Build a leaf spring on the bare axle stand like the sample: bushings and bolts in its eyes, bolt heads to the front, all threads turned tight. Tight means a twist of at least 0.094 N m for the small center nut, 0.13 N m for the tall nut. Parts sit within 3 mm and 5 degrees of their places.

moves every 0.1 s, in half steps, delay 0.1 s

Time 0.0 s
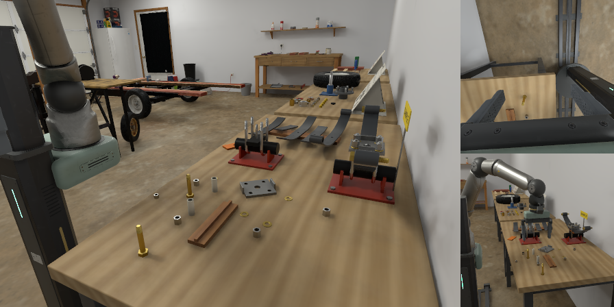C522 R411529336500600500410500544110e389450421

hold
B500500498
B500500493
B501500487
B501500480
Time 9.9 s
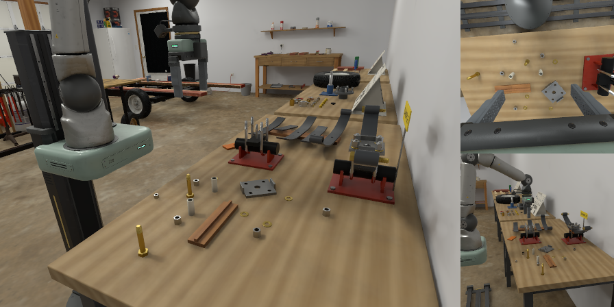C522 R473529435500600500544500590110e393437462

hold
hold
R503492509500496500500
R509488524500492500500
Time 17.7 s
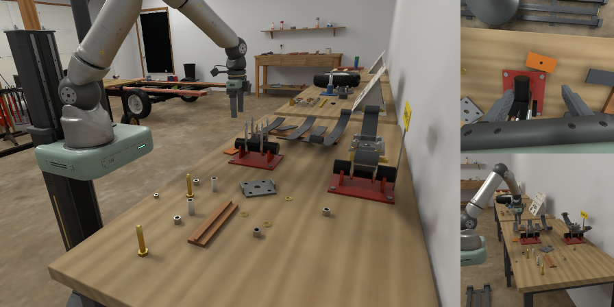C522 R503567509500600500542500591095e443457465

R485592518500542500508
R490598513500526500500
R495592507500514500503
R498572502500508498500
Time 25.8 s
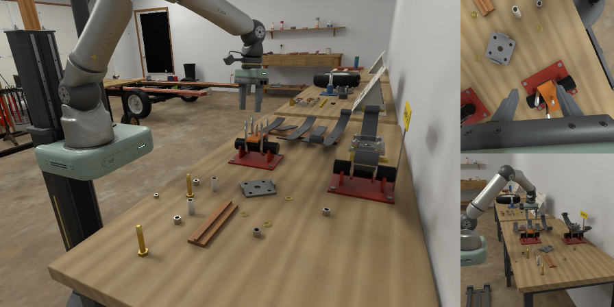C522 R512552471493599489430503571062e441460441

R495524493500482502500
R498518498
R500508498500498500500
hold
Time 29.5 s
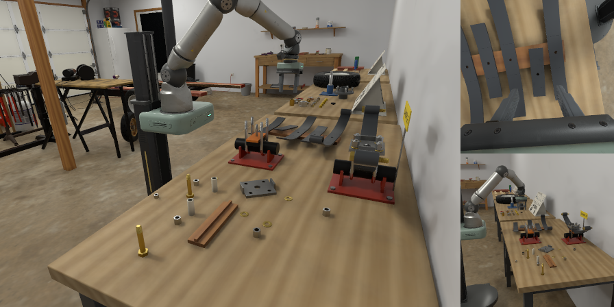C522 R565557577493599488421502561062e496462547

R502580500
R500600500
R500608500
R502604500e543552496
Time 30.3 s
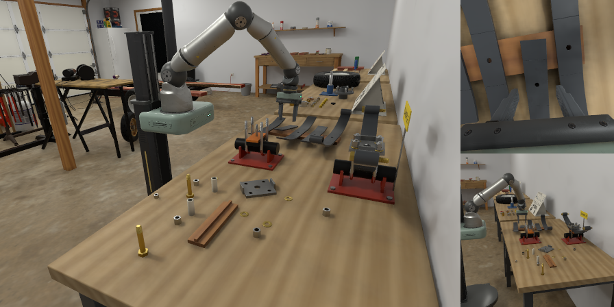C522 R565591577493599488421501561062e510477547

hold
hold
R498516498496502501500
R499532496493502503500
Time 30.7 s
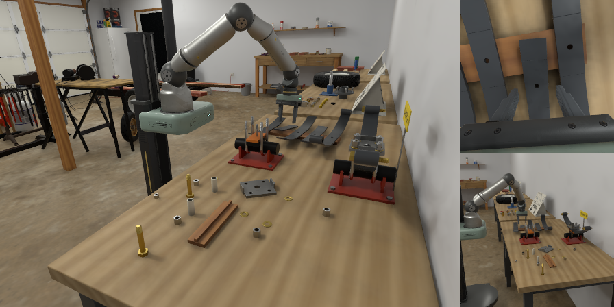C522 R565594577492599487421502562062e511478547

R499536496
R499528494498502500500
R498516498
hold
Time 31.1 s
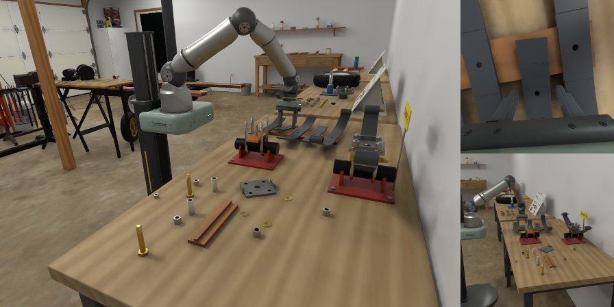C522 R565600576491598485422503562062e513481548

hold
R500498500500500500460
R500500500500500500460
R500500500500500500460
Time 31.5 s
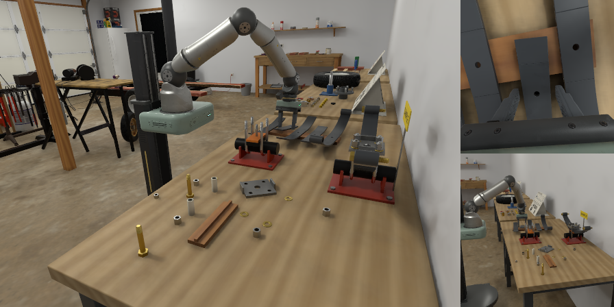C522 R565600576491598485422503562044e513481549

R500500500500500500490
R500500500500500500490
R500500500500500500490
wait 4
R500476498
R497448491
R487416476500498500500
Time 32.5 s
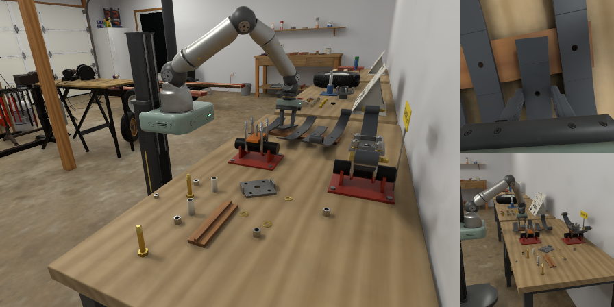C522 R565594575492598485422503562045e511478548

R476398456502496500500e434436466
R464406428504494499500
R452428406506494499500
R445446393506494499500
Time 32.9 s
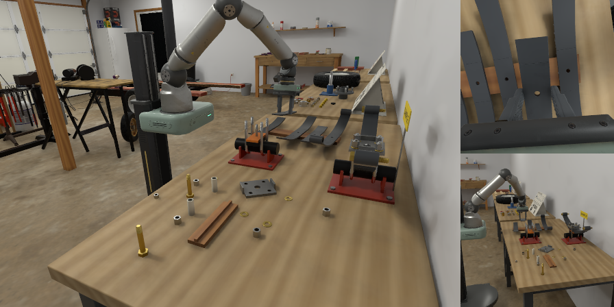C522 R557576561493599488419502559045e494464539

R444456388506492499500
R442460386506492499500e412466454
R442460386504494499500e411470460
R442460386505494497500
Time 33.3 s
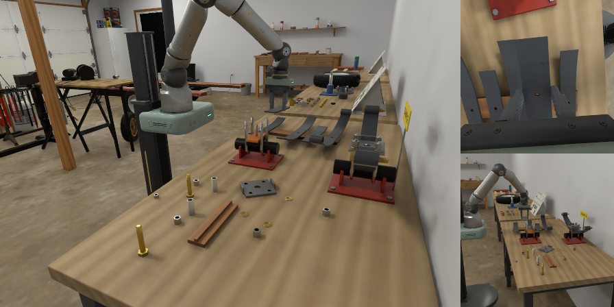C522 R545566536495600492416500554045e474456529

R442460388507492497500
R444460388506492499500
R444460388504492499500
R444460388505492497500e431496475
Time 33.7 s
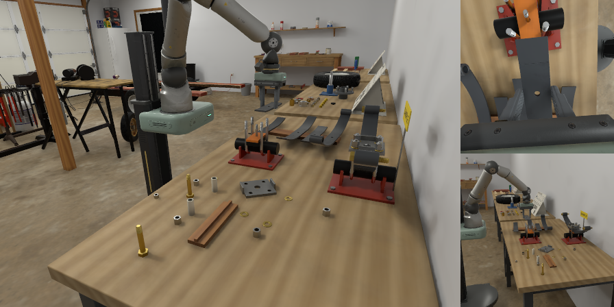C522 R534559514497600496413500550045e461453525

R444464390505494497500e435504472
R452484406504494499500
R464508428504496499500
R480528459502498498500
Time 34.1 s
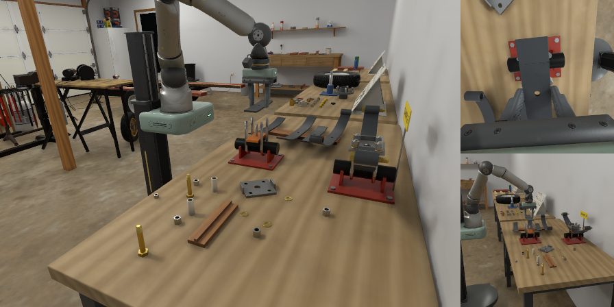C522 R522555491500600500411500545045e446454518

R491538482
R498524498
R500508500
hold
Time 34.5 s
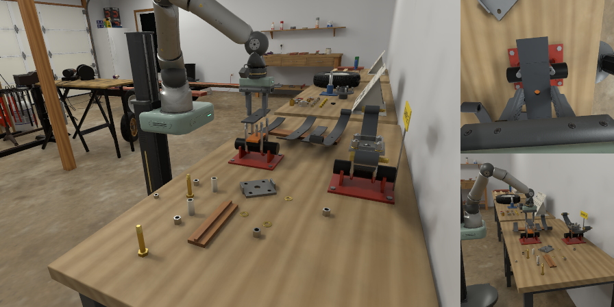C522 R520560488500600500411500545045e446456515

hold
hold
R502514502
R504532503500498500500
R504538501
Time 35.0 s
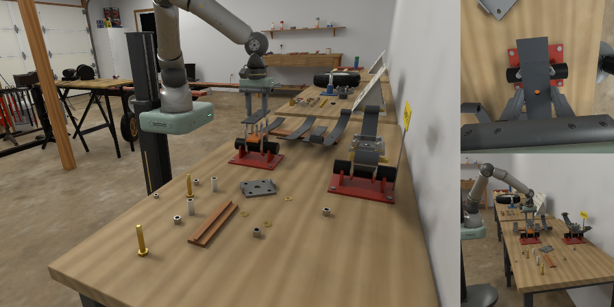C522 R520563489500600500411500545045e448458513

R500534500
R500538500
R500544502
R500540500
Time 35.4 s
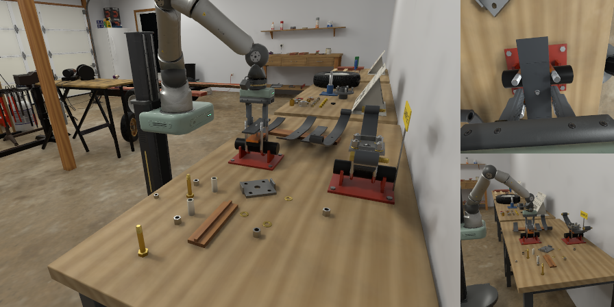C522 R521572489500600500410500544045e451461510

R500530500
R500516500
hold
hold
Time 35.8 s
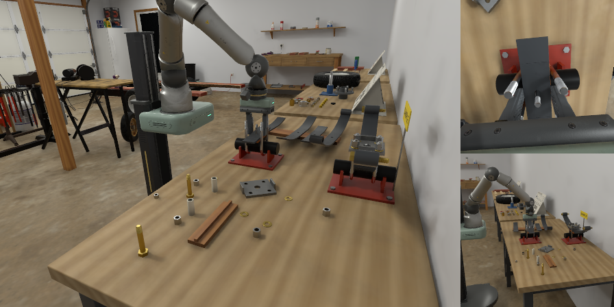C522 R521578489500600500410500544045e452463508

R500500500500500500514
hold
hold
hold
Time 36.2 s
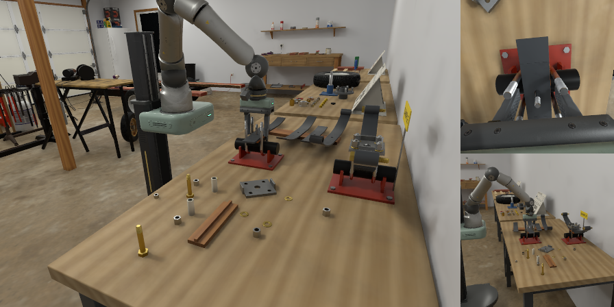C522 R521578489500600500410500544059e452463508

R500496500
R500476500
R500450500
R500418500e473470528
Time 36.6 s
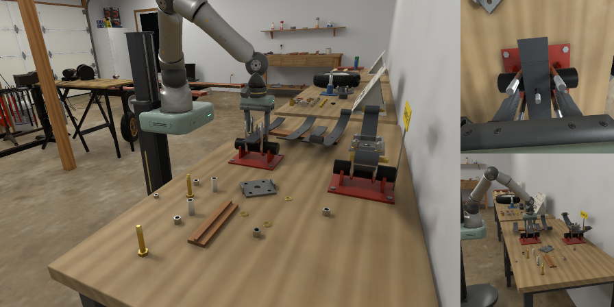C522 R521574489500600500410500544059e451462509

R503402505e472466536
R516420515500502500500e491474531
R538454530
R564498548500502502500
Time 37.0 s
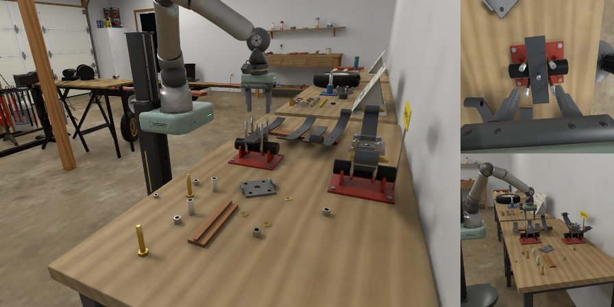C522 R523556491500600500411500545059e447456516

R582530563500504502500
R592546573500506500500
R596550575500506498500
R598550575500506500500
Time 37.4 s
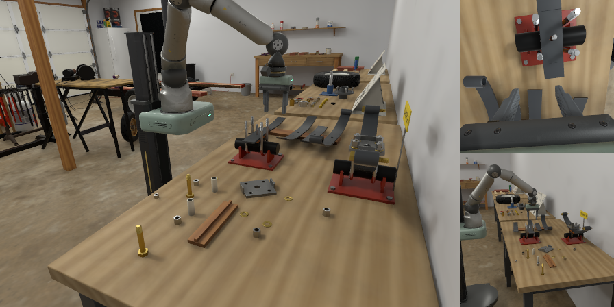C522 R544564507500600500412500548059e466461516

R598550575500506500500e595548502
R596550577500504498500
R596550575500504498500
R598550575500506500500
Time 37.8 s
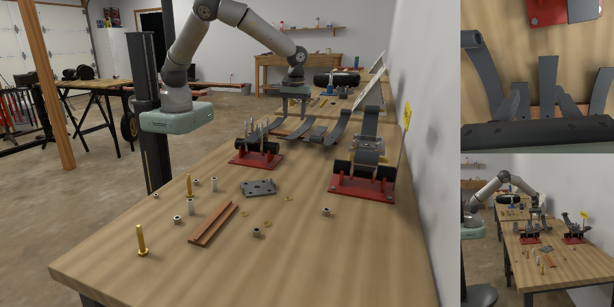C522 R566575524499600500414499552059e487472518

R598550575500506500500
R590548572500504498500
R580544563498504498500
R555542541e549552524
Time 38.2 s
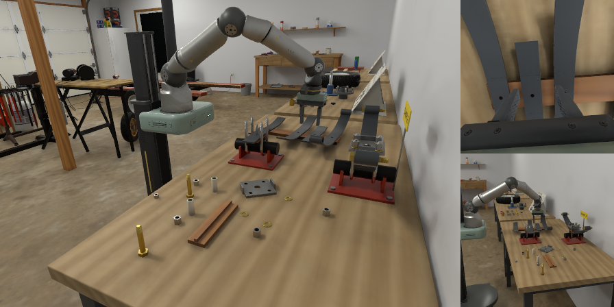C522 R585586539499600500417500555059e506486527

R527538520e527538508
R507522505
R502506502
hold
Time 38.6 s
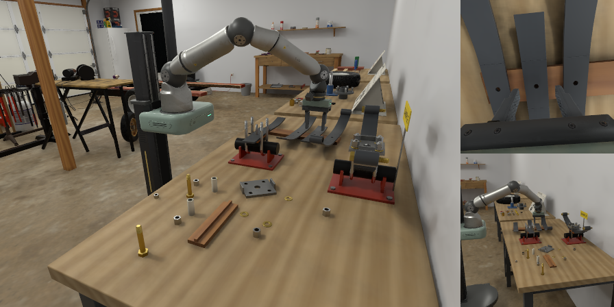C522 R589591542500600499417500555059e510491528

hold
hold
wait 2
R500518498
R502534498502500500500
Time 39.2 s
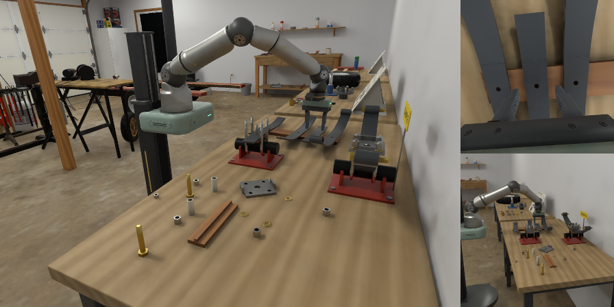C522 R589592542500600499417500555059e510492528

R502536500
R500528500
R500516500
hold
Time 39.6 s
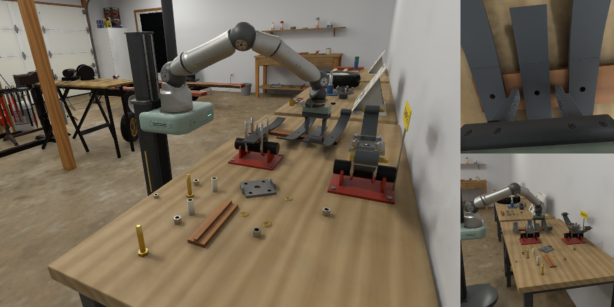C522 R589599542500600500417500555059e512495528

hold
R500500500500500500460
R500500500500500500460
R500500500500500500460
R500500500500500500490
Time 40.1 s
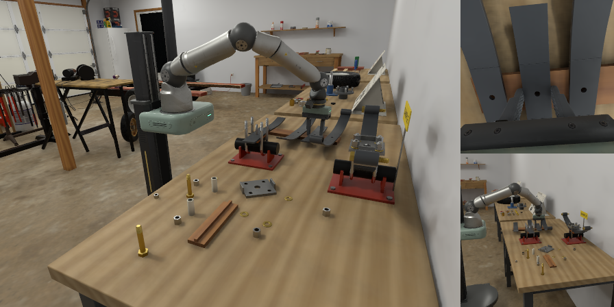C522 R589599542500600500417500555045e512496528

R500500500500500500490
R500500500500500500490
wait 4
R500480500
R496454497
R491420493
R482396485
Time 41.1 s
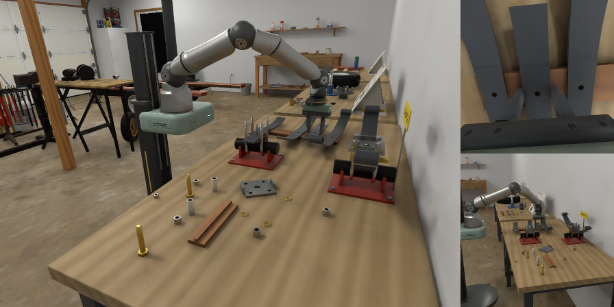C522 R589595542500600500417500555045e511493528

R467388475500498500500
R451394462e435432478
R435412448500496500500
R420430437500496500500
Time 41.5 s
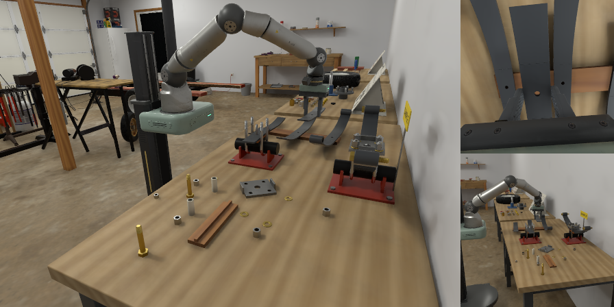C522 R580570535500600500416500554045e495475524

R411450432500496500500
R406468427500496502500
R404480425502496502500
R402484425500494500500
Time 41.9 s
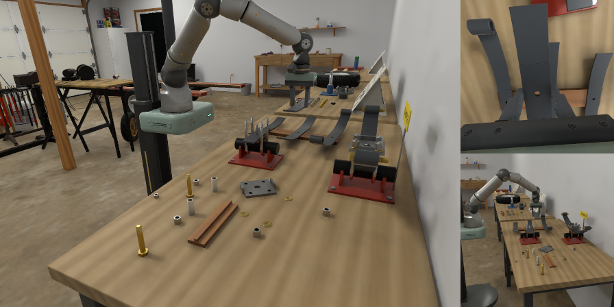C522 R561561520500600500414500551045e476464519

R402486425500494500500e416472481
R402488425500496502500
R402488423500496502500
R406486427500496500500
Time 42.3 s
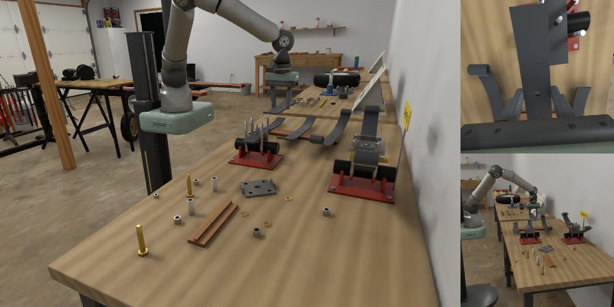C522 R539559503500600500412500548045e458458517

R415490435500496500500
R429494445500496500500
R455508465
R478518483
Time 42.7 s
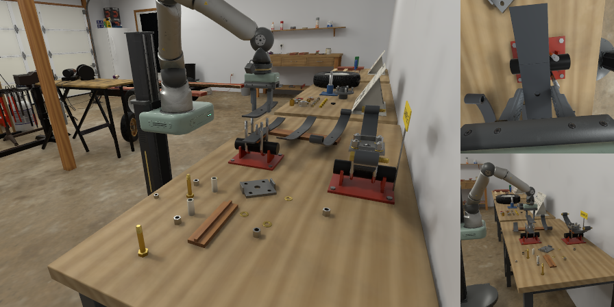C522 R522557490500600500411500545045e447456516

R493514495
R498502500
hold
hold
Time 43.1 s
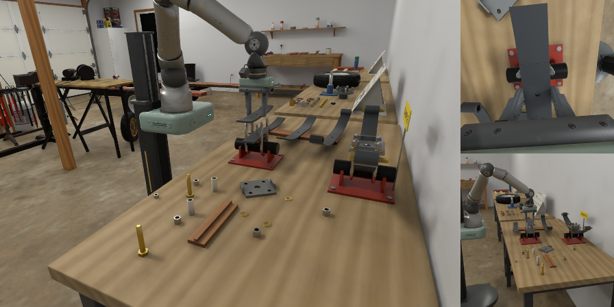C522 R520560488500600500411500545045e447456515

hold
R502514500
R502532500
R502536500e507518481
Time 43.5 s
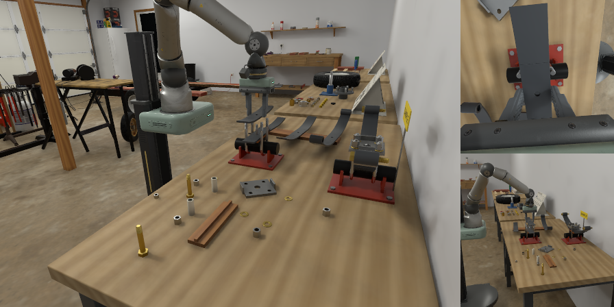C522 R521563488500600500411500545045e448458514

R500532500
R500536502
R500542502
R500540500
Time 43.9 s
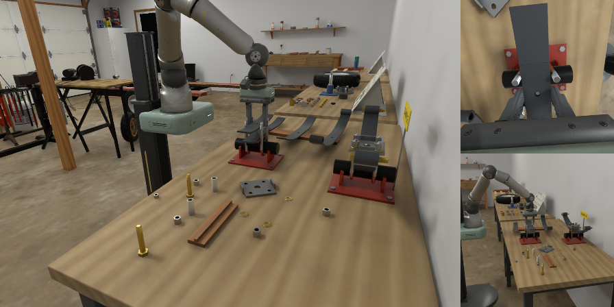C522 R521570488500600500411500545045e449460511

R500530500
R500514500
hold
hold
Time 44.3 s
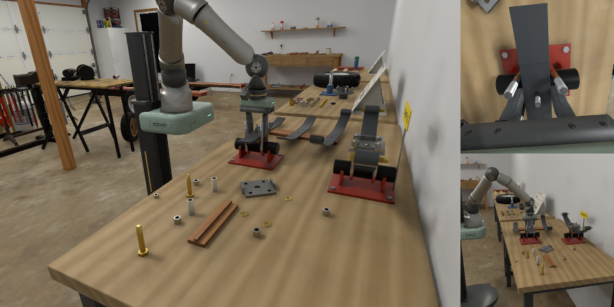C522 R521577489500600500411500545045e452463508

R500500500500500500514
hold
hold
hold
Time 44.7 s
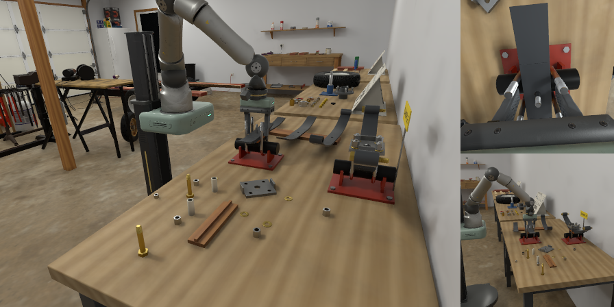C522 R521577488500600500411500545059e452463508

R498496500
R498476500
R500450500
R502418500
R501402504
